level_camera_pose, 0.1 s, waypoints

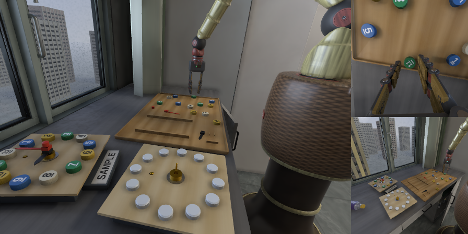R 137 275 1097, 1 100 0, -100 1 -6, 40. Base. Camera 334, 2 39 92, 100 -5 0
R534569524501600500400501494040 B500500500

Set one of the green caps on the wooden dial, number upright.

R534575525 B501499500
